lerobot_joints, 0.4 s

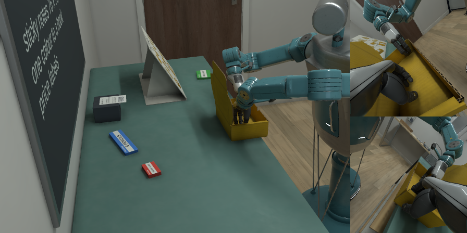R joints 73 42 -46 114 91 -82 -26, 480 -117 845, 0 4 -100, 5 100 4, 4, tips 15 39 123, 21 57 123, 4 59 123. L joints 129 29 -118 100 -55 38 149, 525 39 839, -1 2 -100, -12 99 3, 25, tips 15 -28 124, 22 -70 126, 4 -66 126. Torso joints 139. Base. Camera 940 1329 1582, -11 -88 -46, -99 15 -6
{"right_j1.pos": 73.0, "right_j2.pos": 42.2, "right_j3.pos": -45.7, "right_j4.pos": 113.7, "right_j5.pos": 91.5, "right_j6.pos": -81.7, "right_j7.pos": -26.2, "right_grip.pos": 4, "right_thumb_x.pos": 15.3, "right_thumb_y.pos": 38.7, "right_thumb_z.pos": 122.6, "right_index_x.pos": 21.4, "right_index_y.pos": 56.8, "right_index_z.pos": 123.3, "right_middle_x.pos": 4.1, "right_middle_y.pos": 58.6, "right_middle_z.pos": 122.8, "left_j1.pos": 128.6, "left_j2.pos": 28.8, "left_j3.pos": -118.5, "left_j4.pos": 99.8, "left_j5.pos": -54.6, "left_j6.pos": 37.9, "left_j7.pos": 148.7, "left_grip.pos": 26, "left_thumb_x.pos": 15.5, "left_thumb_y.pos": -27.6, "left_thumb_z.pos": 124.2, "left_index_x.pos": 22.2, "left_index_y.pos": -69.5, "left_index_z.pos": 126.0, "left_middle_x.pos": 4.1, "left_middle_y.pos": -66.3, "left_middle_z.pos": 125.9, "t1.pos": 139.2, "forward.pos": 0.0, "left.pos": 0.0, "turn_left.pos": 0.0}

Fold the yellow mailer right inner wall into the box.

{"right_j1.pos": 76.8, "right_j2.pos": 36.8, "right_j3.pos": -46.8, "right_j4.pos": 100.2, "right_j5.pos": 91.4, "right_j6.pos": -83.7, "right_j7.pos": -34.2, "right_grip.pos": 0, "right_thumb_x.pos": 19.5, "right_thumb_y.pos": 63.1, "right_thumb_z.pos": 111.2, "right_index_x.pos": 20.3, "right_index_y.pos": 44.4, "right_index_z.pos": 118.2, "right_middle_x.pos": 4.1, "right_middle_y.pos": 52.6, "right_middle_z.pos": 119.8, "left_j1.pos": 122.9, "left_j2.pos": 24.7, "left_j3.pos": -115.2, "left_j4.pos": 85.6, "left_j5.pos": -51.4, "left_j6.pos": 44.1, "left_j7.pos": 140.7, "left_grip.pos": 32, "left_thumb_x.pos": 15.3, "left_thumb_y.pos": -27.6, "left_thumb_z.pos": 124.2, "left_index_x.pos": 20.2, "left_index_y.pos": -80.6, "left_index_z.pos": 127.4, "left_middle_x.pos": 4.1, "left_middle_y.pos": -66.1, "left_middle_z.pos": 124.9, "t1.pos": 138.6, "forward.pos": 0.2, "left.pos": 0.0, "turn_left.pos": 0.0}
